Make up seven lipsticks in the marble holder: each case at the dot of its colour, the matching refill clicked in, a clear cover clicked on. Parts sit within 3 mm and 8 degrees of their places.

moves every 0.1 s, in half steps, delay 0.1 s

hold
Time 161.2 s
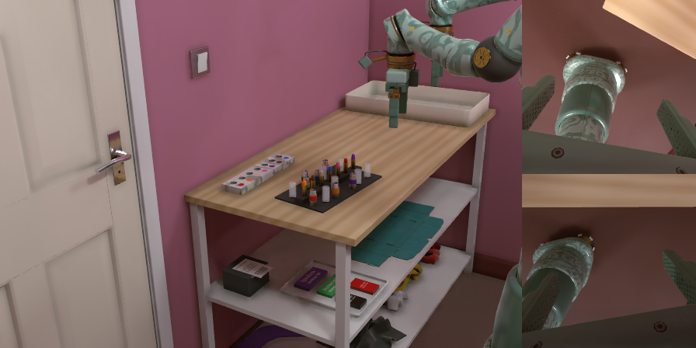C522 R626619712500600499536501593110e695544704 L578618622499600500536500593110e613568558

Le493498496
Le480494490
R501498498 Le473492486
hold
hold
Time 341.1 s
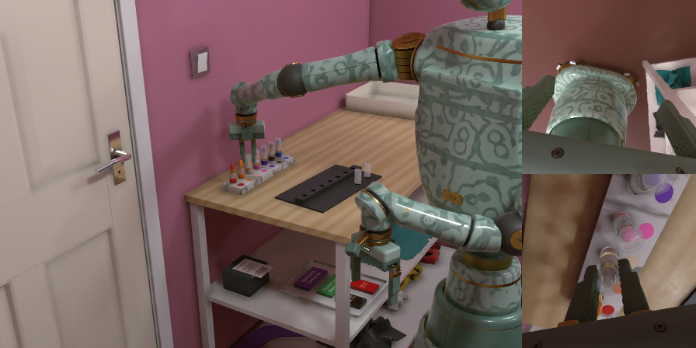C522 R482683728500600500600500499021e518603671 L555697556499600499445500584110e625656541

R502502501
hold
hold
R500496500
R500488500
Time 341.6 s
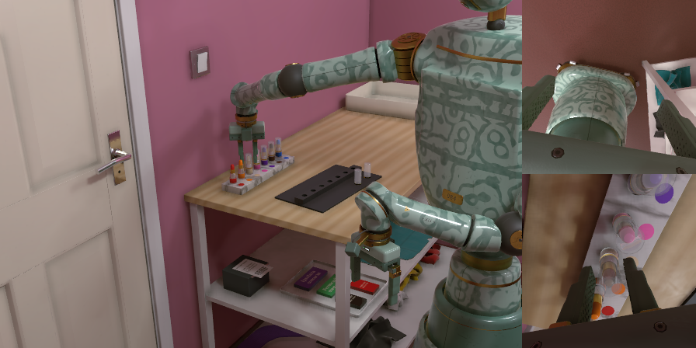C522 R482684728500600500600500499031e519603671 L555697556499600499445500584110e625656541

R500460500
R503430499
R513416494
R529422492
R559460487
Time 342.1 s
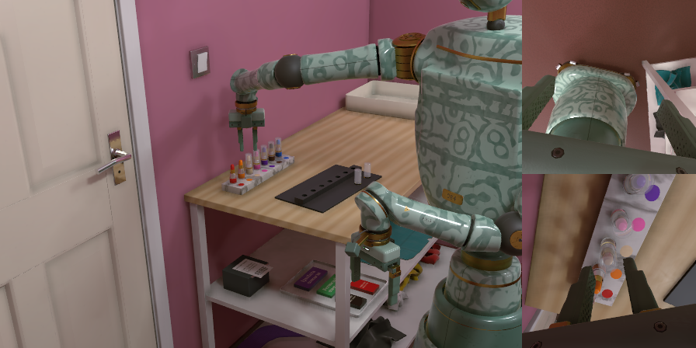C522 R483671728500600500600500498031e516595667 L555697556499600499445500584110e625656541

R587500481
R599520476
R602522476
R604524477
R602524479
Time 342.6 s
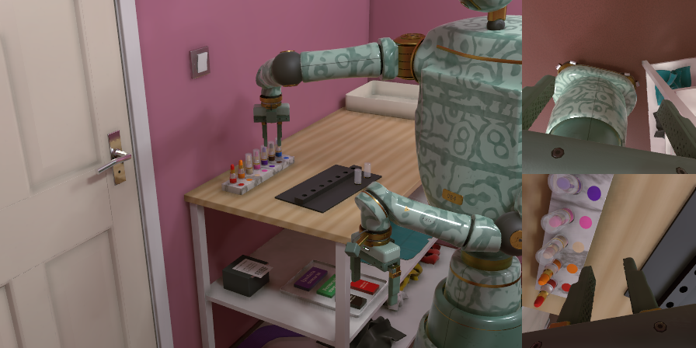C522 R504668723499600501600501498031e514592655 L555697556499600499445500584110e625656541

R602524479
R602524476
R602524476
R602522479
R602522479498500499500
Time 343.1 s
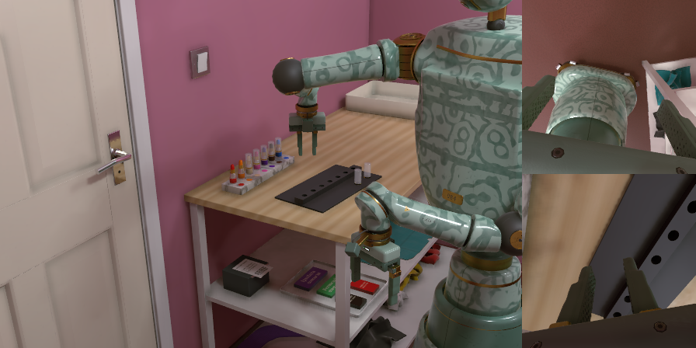C522 R531675717500600501600500499031e515596651 L555697556499600499445500584110e625656541

R601522478
R598522478
R597522480
R584518481
R565514486
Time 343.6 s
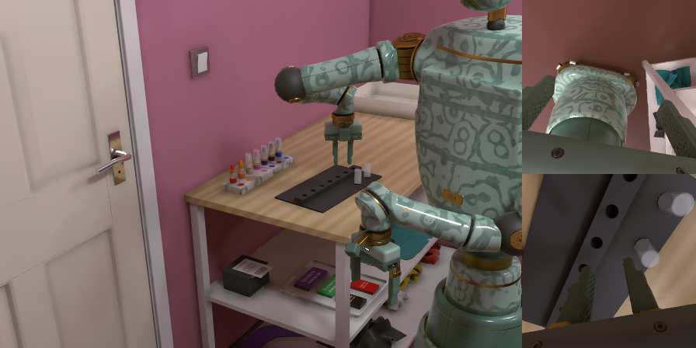C522 R558682711500600500600500499031e516603658 L555697556499600500445500584110e625656541

R536508492
hold
hold
R500498500
R502502501
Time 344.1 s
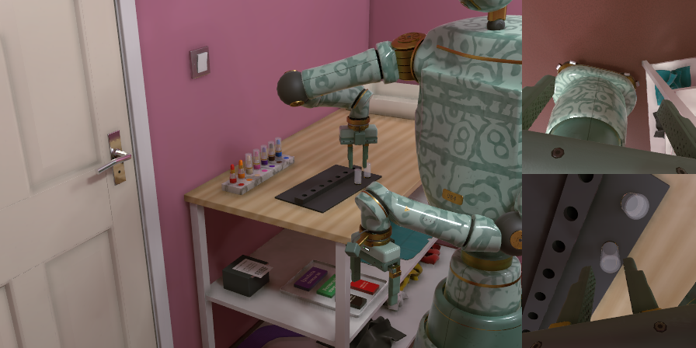C522 R567684709500600500600500499031e517606662 L555697556499600500445500584110e625656541

R502518501
R503536502
R503540502
R502534501
R500520500
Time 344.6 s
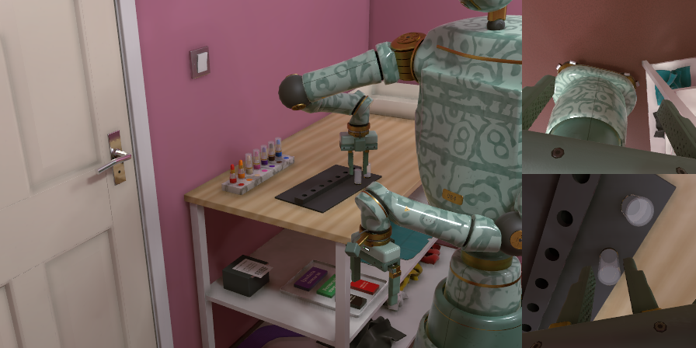C522 R568690710500600500600500499031e519610663 L555697556499600499445500584110e625656541

hold
hold
R500498500500500500469
hold
hold
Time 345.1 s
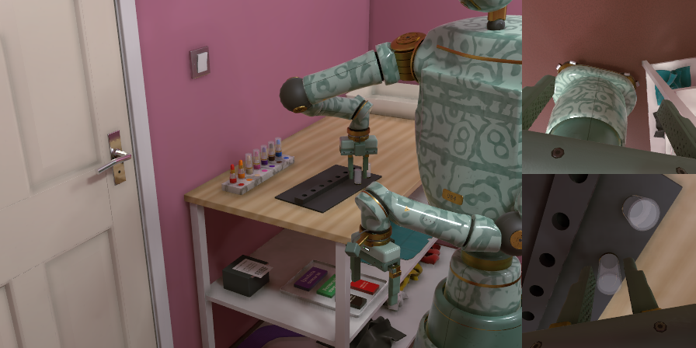C522 R567692710500600500600500499023e519611663 L555697556499600499445500584110e625656541

hold
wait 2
R502464501
R497428501
R478414501502500501500
R456420503e483452459
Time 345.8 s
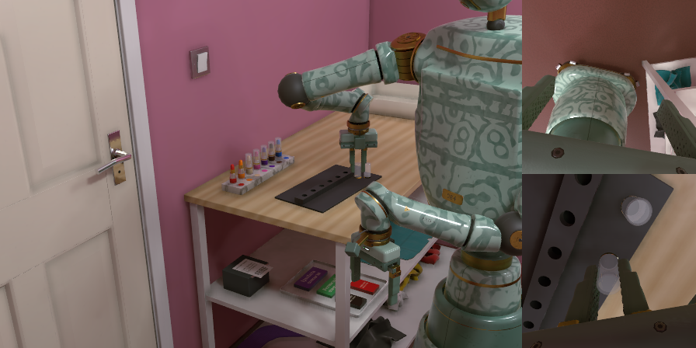C522 R567685710501600500600499499021e518607662 L555697556499600499445500584110e625656541

R429440505503500499500
R409464507504500500500
R398482510504500500500
R395490510504500500500
R395494510504500500500
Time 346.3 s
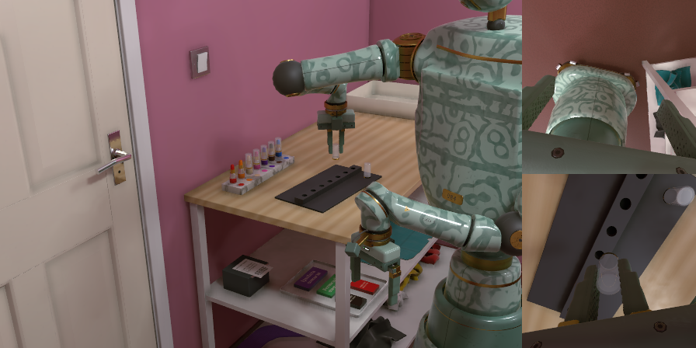C522 R547671711501600503600499499021e515596648 L555697556499600499445500584110e625656541

R395496510504500500500
R395496510506500501500
R398496510
R398496510503498502500
R397494511504498500500
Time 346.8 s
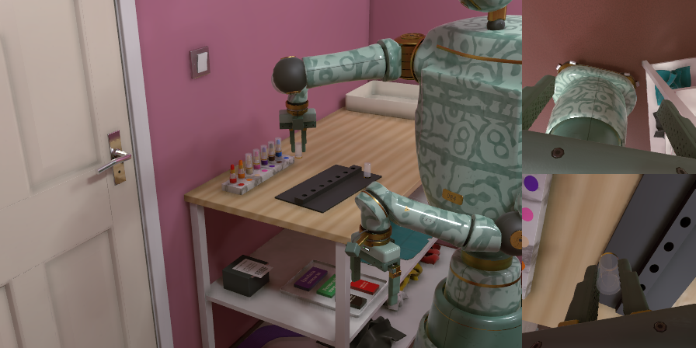C522 R519670714501600507600499498021e515592642 L555697556499600499445500584110e625656541

R395496510506500501500
R395496510
R398500510503500502500
R401504512506500501500
R414510510
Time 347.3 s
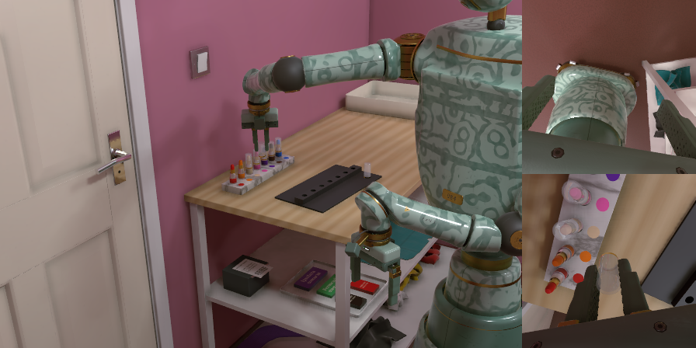C522 R490669716501599511600499499021e514593646 L555697556499600500445500584110e625656541

R435514507503500502500
R465510504
hold
hold
hold
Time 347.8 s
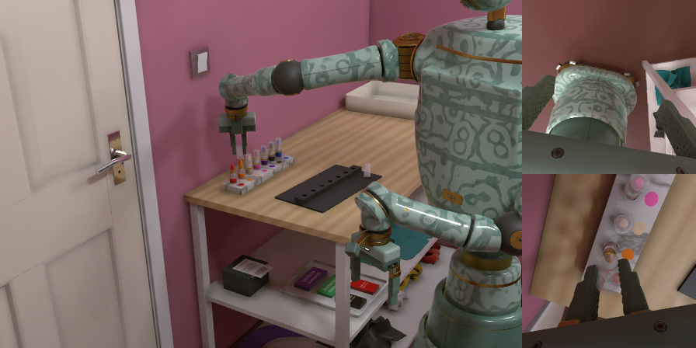C522 R475671718501599514600500498021e515597653 L555697556499600499445500584110e625656541

hold
R502504501
R502508501
R502510501
R499510502
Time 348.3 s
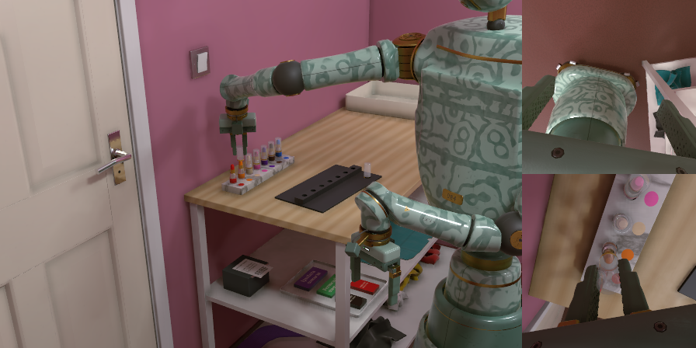C522 R475672718500599514600500498021e515597654 L555697556499600499445500584110e625656541

R499510502
R502510501502500501500
R503510499
R501510498
R500510500
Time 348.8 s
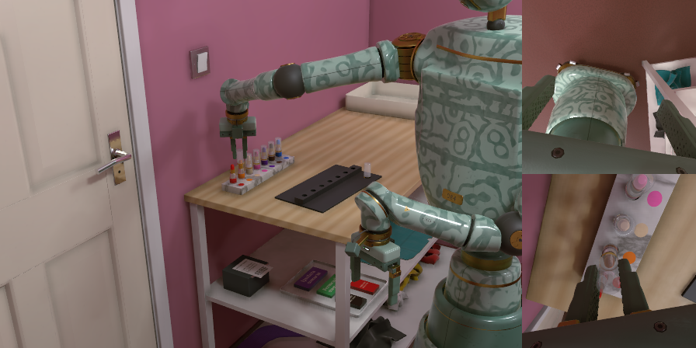C522 R475675718500599514600500499021e515600654 L555697556499600499445500584110e625656541

R502510501
R501510498
R499510497
R501510498
R502508501
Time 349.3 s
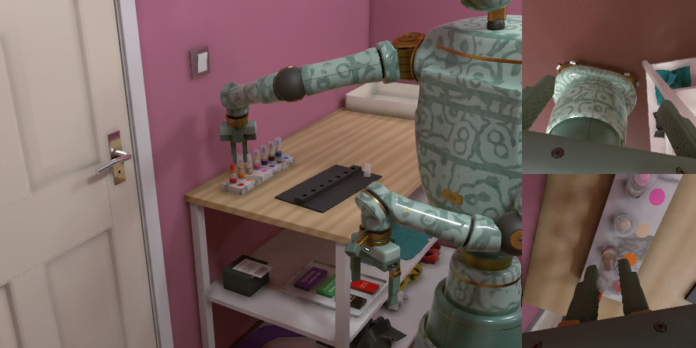C522 R475679718500599514600500499021e516602654 L555697556499600499445500584110e625656541

R502504501
R502502501
R501500503
R501500506498500499500
R500500507496500500500
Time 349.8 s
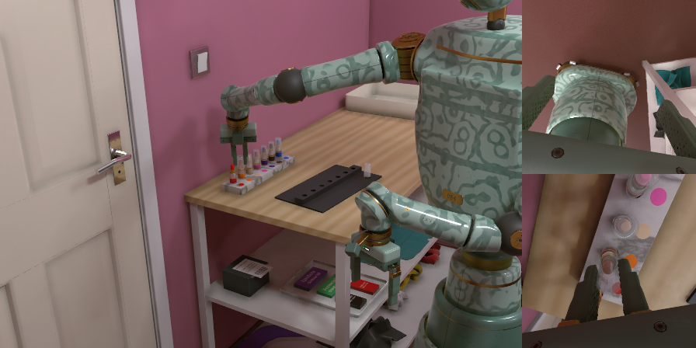C522 R475680718500599514600500498021e516603655 L555697556499600499445500584110e625656541

R500502504490498501500
R500504500487500502500
R501508498486500501500
R500508500484500499500
R502508501488500500500
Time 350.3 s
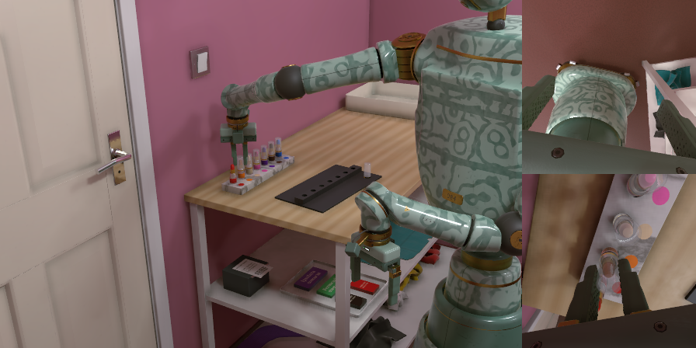C522 R475681719500600505600500499021e516602661 L555697556499600500445500584110e625656541

R502508501
R500508500
R500512500
R500516500
R499518502
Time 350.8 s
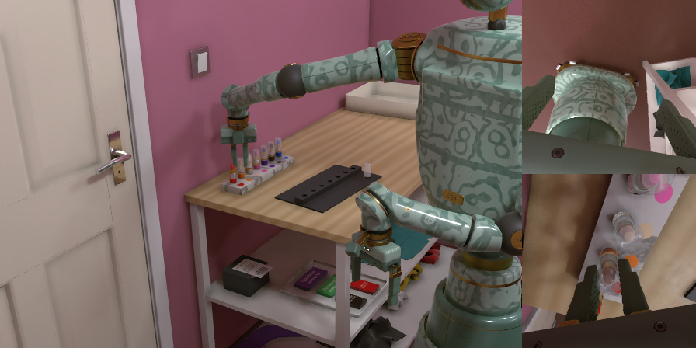C522 R475683719500600500600500499021e517603666 L555697555499600500445500584110e625656541

R499516502
R498502503
R499502502
hold
hold
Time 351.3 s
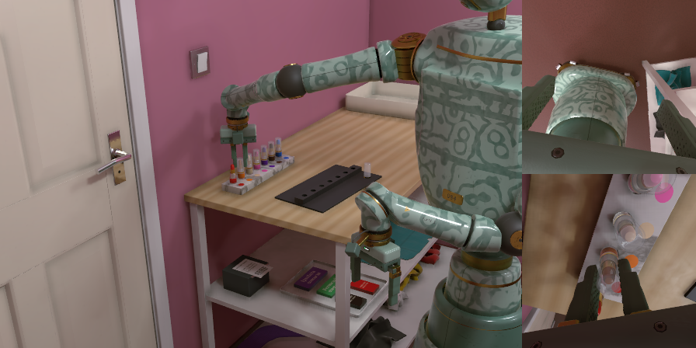C522 R475683719501600499600499499021e517603666 L555697556499600499445500584110e625656541

hold
hold
R500500500500500500500
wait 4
R500502500502500501510
R502502501
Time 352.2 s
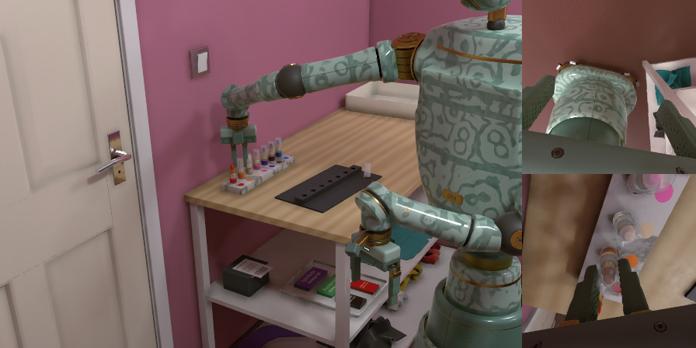C522 R475683719500600500600500499021e517603666 L555697556499600499445500584110e625656541

R501500503
R499490502499500502500
R500458500
R507428500
R538434500
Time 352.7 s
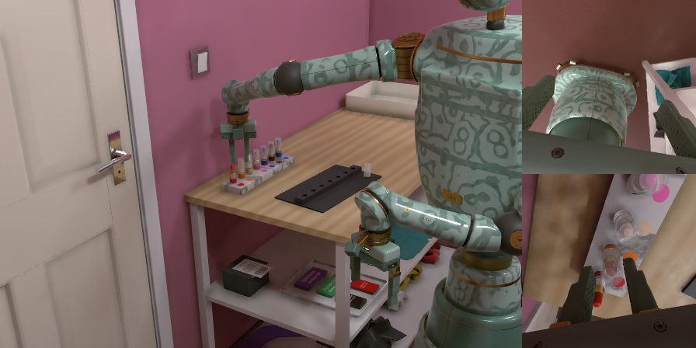C522 R475677719499600500600501499031e516600664 L555697556499600499445500584110e625656541

R572460502
R595488502
R608508503
R614516502
R614518502
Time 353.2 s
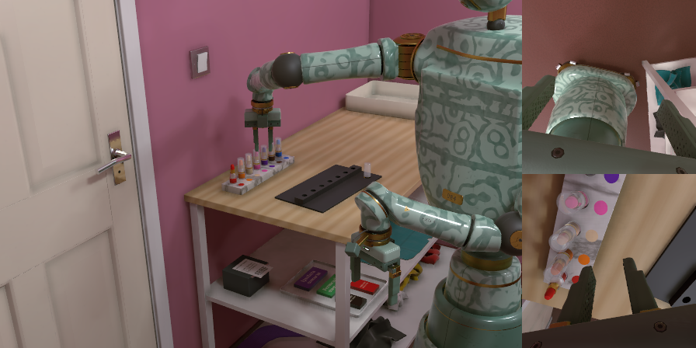C522 R497671720498600500600502499031e514592654 L555697556499600499445500584110e625656541

R616518503
R615518505
R613518504
R613518504
R613516504
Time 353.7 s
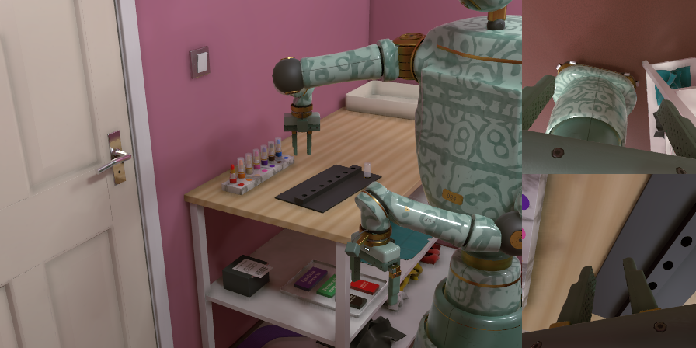C522 R527676721499600500600501499031e515596653 L555697556499600499445500584110e625656541

R613516504
R611516503
R611516503
R612516505
R608516503
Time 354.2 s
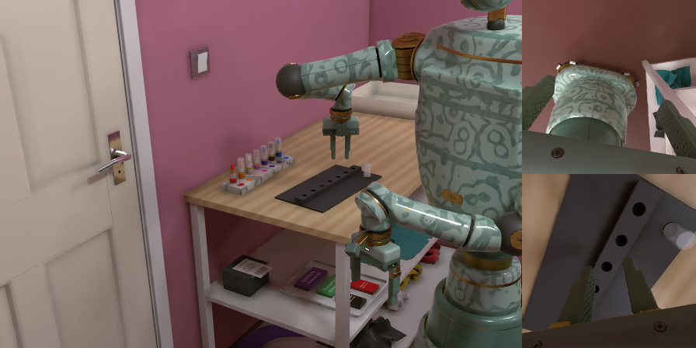C522 R558681722499600500600501499031e517602665 L555697556499600500445500584110e625656541

R594512504500500500500
R573510503
R542506500
R514500499
hold
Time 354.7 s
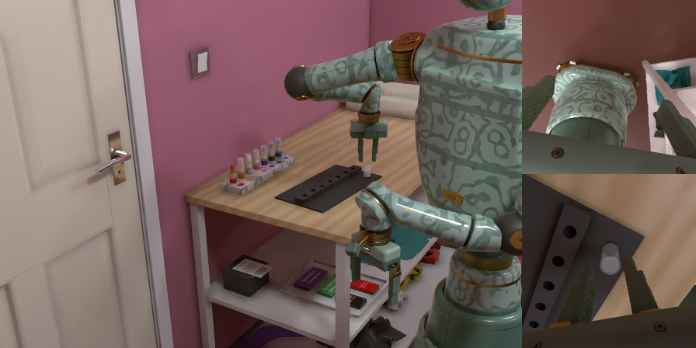C522 R577684723499600501600501499031e523608680 L555697556499600500445500584110e625656541

hold
R500520500
R502538501
R502540501
R500534500
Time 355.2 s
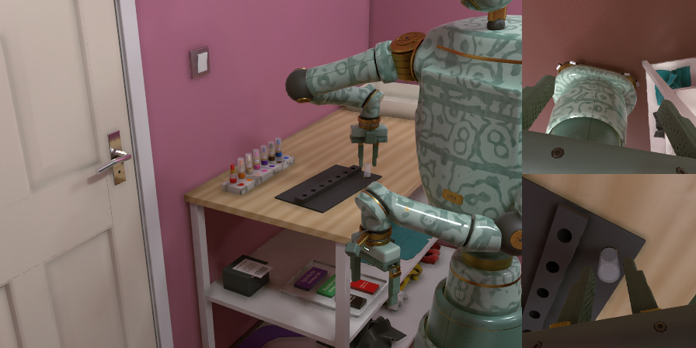C522 R577689723499600500600501499031e524609680 L555697556499600499445500584110e625656541

R500520500
hold
hold
R500500500500500500469
hold
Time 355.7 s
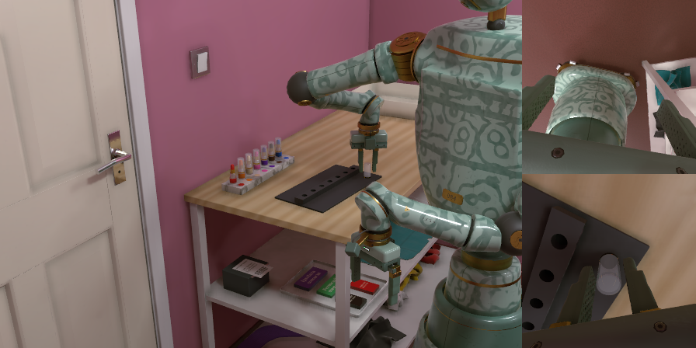C522 R577692723500600500600500499030e524612681 L555697556499600499445500584110e625656541

hold
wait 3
R500460500
R497422498e484470488
R480412495
R455420493501500498500
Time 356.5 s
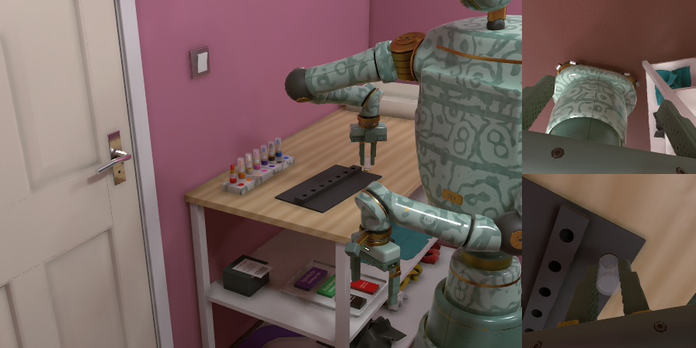C522 R577684723500600501600500499021e523608679 L555697556499600499445500584110e625656541

R425446492503500499500
R404474488504500500500
R392488488
R391490487504500500500
R391492487
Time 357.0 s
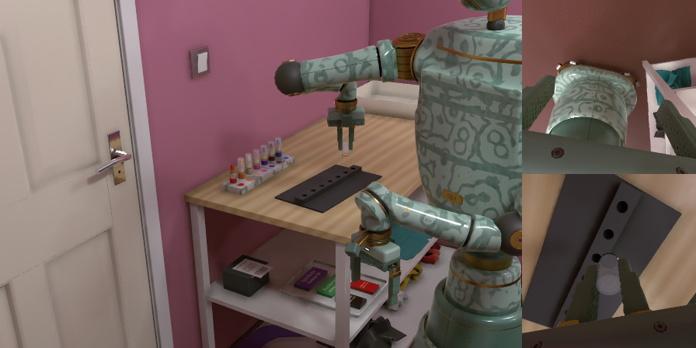C522 R556672720501600503600499499021e516599661 L555697556499600499445500584110e625656541

R391494487503500502500e497484437
R391494487503500502500e500488443
R391492487504500500500
R392492485504500500500
R392492488504500500500
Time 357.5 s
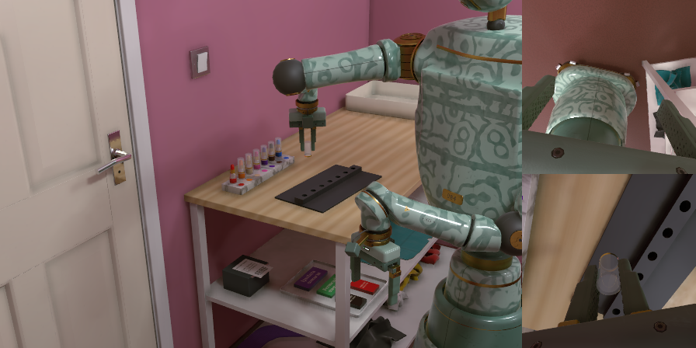C522 R526670716500600507600500498021e515594644 L555697556499600499445500584110e625656541

R392494488
R392492488503498502500
R392492488506498501500
R392494488
R392500488503500502500
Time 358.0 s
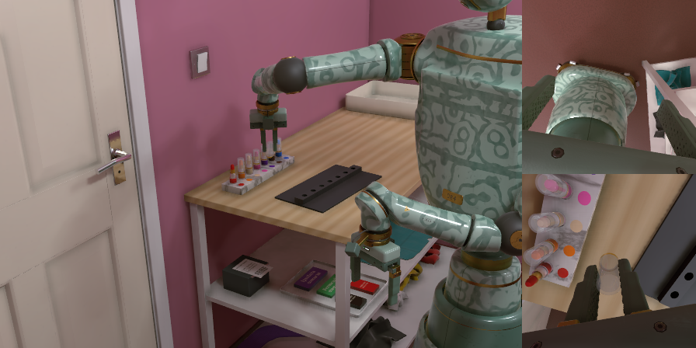C522 R496668712501599510600499499021e515592640 L555697556499600499445500584110e625656541

R396506490503500502500
R412516490503500502500
R434522492503500502500
R464516497
R490506501
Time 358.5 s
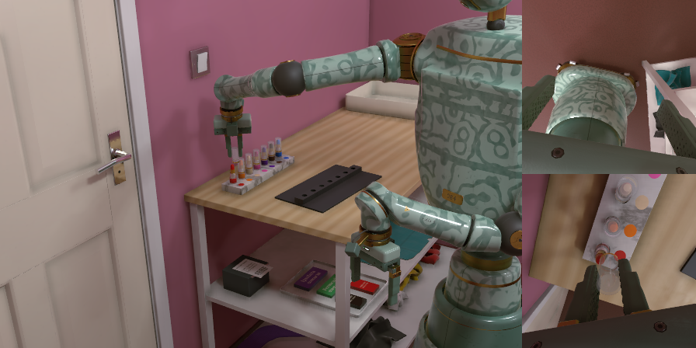C522 R471671709501599514600499499021e515597648 L555697556499600500445500584110e625656541

hold
hold
hold
hold
R502502501
R502506501
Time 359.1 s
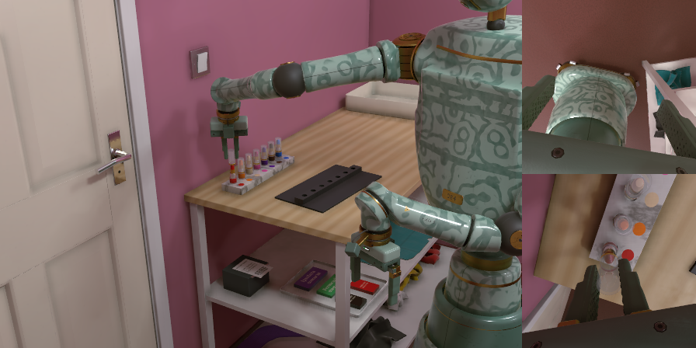C522 R469672709500599514600500499021e515597649 L555697556499600499445500584110e625656541

R500510500
R500510500
R499510502
R500510500
R500510500
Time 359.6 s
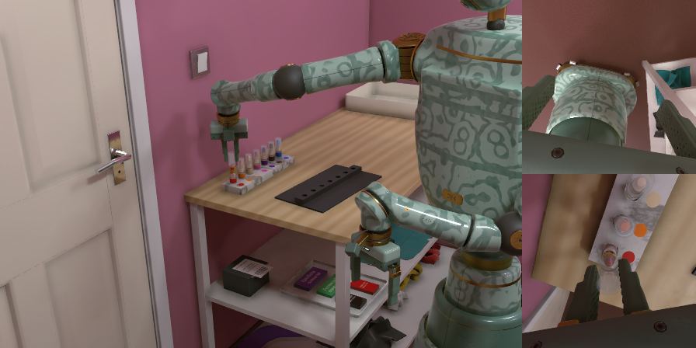C522 R469674709500599514600500499021e515599650 L555697556499600500445500584110e625656541

R501510498
R503510499
R501510498
R500510500
R500510500
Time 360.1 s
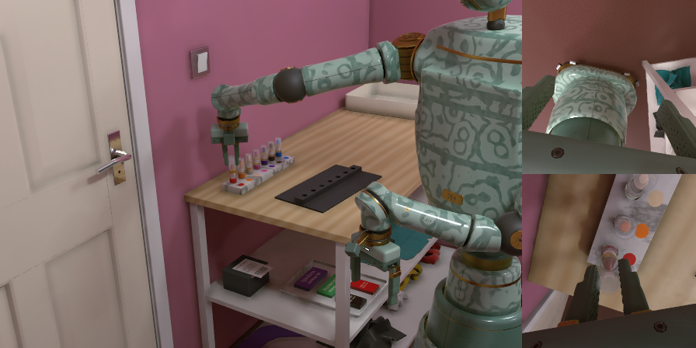C522 R469677709500599514600500499021e515601650 L555697556499600499445500584110e625656541

R501510498
R501508498
R500506500
R502504501
R502502504
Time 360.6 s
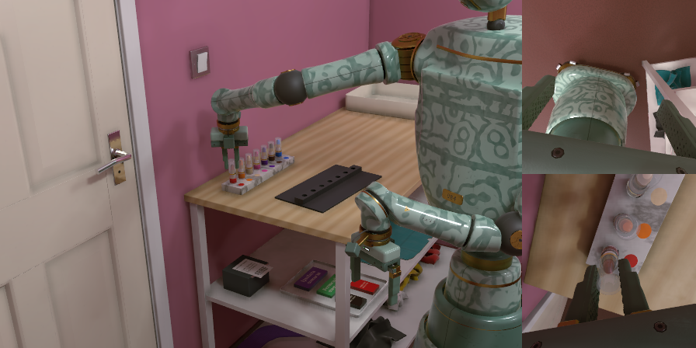C522 R469680709500599514600500499021e516603651 L555697556499600500445500584110e625656541

R501500506
R501500506497500501500
R500502504494500501500
R501504503490500501500
R500506500486500501500
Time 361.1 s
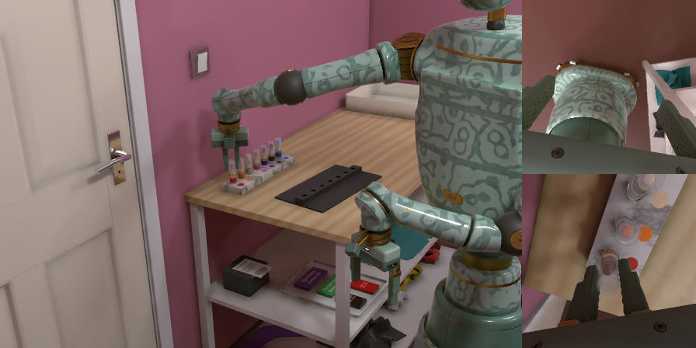C522 R469681710500599512600500499021e516603653 L555697556499600500445500584110e625656541

R500506500484500499500
R500506500486500501500
R500508500
R500510500
R502512501
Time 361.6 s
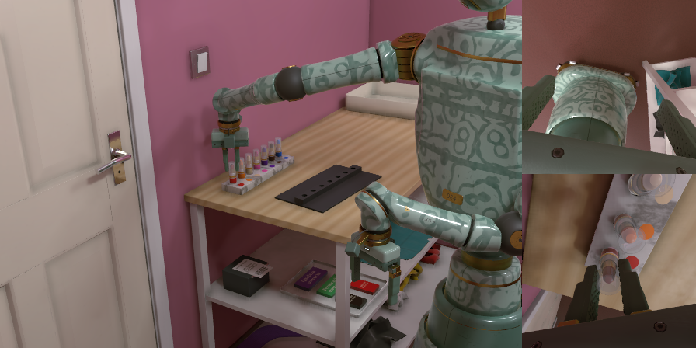C522 R469683710500600500600500499021e516603661 L555697556499600500445500584110e625656541

R500516500
R499520502
hold
R499502502
hold
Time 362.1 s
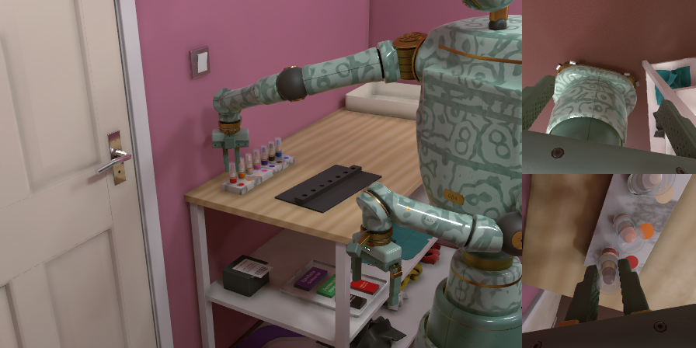C522 R469683710500600500600500499021e517604662 L555697555499600500445500584110e625656541

R499504502
hold
hold
hold
R500500500500500500500
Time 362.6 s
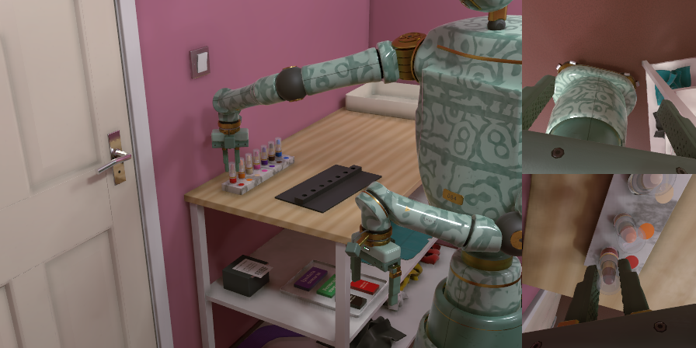C522 R469683710500600500600500499021e517603661 L555697555499600500445500584110e625656541

hold
hold
hold
R499502502500500500510
R501502503
R501498503
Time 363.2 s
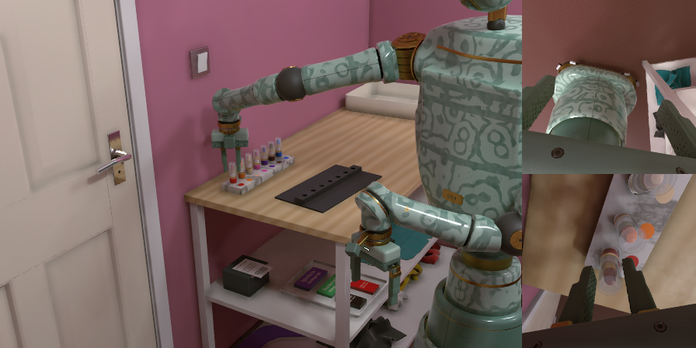C522 R469683710500600500600500499031e517603661 L555697556499600500445500584110e625656541

R502490501
R504464498
R505436496
R514420490
R527416484
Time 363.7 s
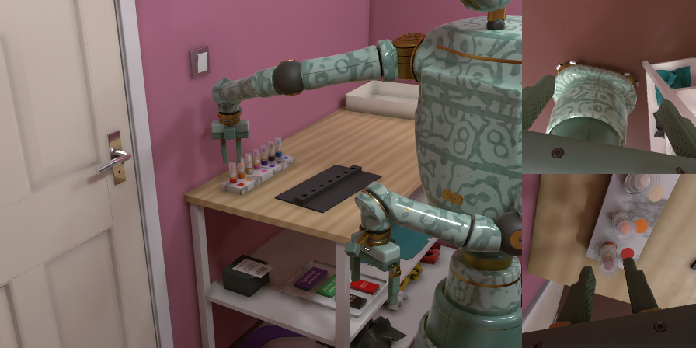C522 R470674709500600500600500499031e515598658 L555697556499600499445500584110e625656541

R541424471
R553436464
R555460464
R547484470
R528496482
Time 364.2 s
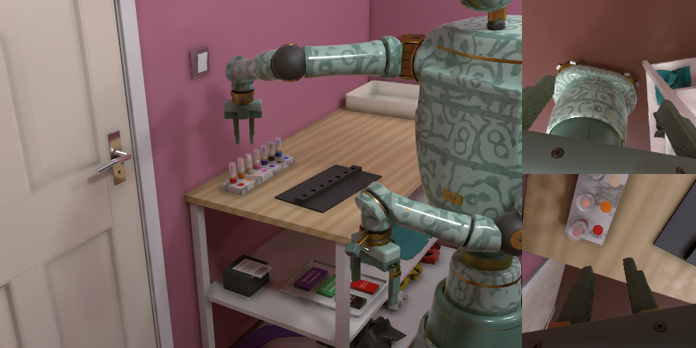C522 R482657702499600500600501499031e514585641 L555697555499600499445500584110e625656541

hold
hold
hold
hold
hold
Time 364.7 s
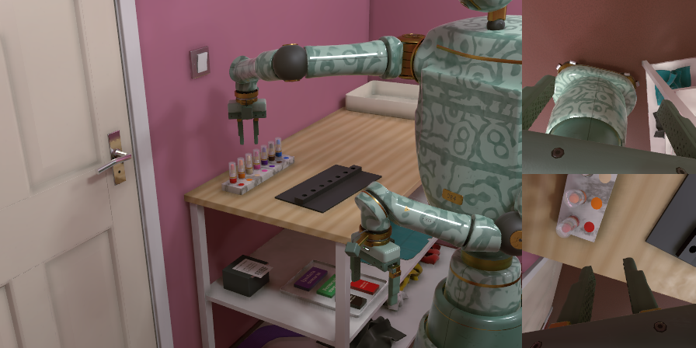C522 R484657700500600500600500499031e515584638 L555697556499600499445500584110e625656541

hold
hold
hold
hold
hold
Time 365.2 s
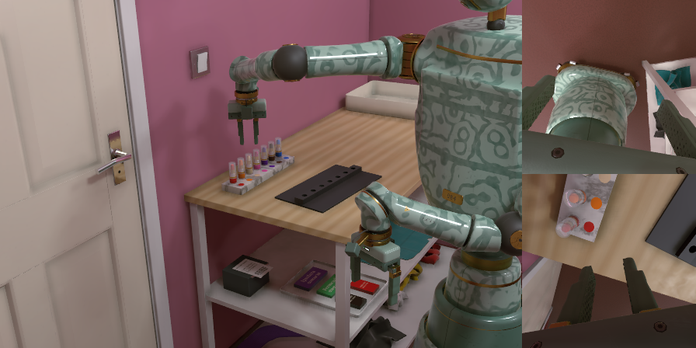C522 R484657700500600500600500499031e515584638 L555697556499600499445500584110e625656541

done
